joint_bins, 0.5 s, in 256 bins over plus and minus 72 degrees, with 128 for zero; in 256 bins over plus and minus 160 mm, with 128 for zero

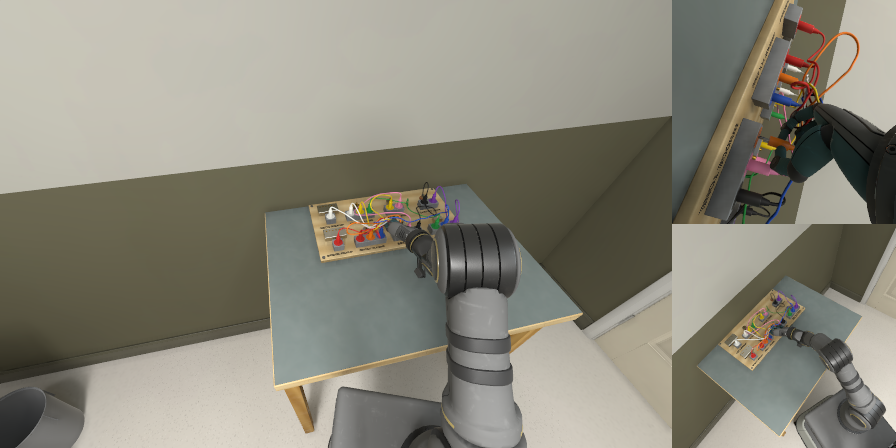R joints -13 39 -17 111 -37 -55 -36, 624 66 63, 88 -15 -46, 26 95 20, 1, tips 13 28 90, 18 46 92, 5 38 53. Torso joints 541. Base. Camera 20 171 655, 69 10 -71, 15 -99 0

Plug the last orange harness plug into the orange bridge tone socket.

128 129 128 128 128 128 128 0 128 128 128 128 128 128 128 128 128 128 128 128 128
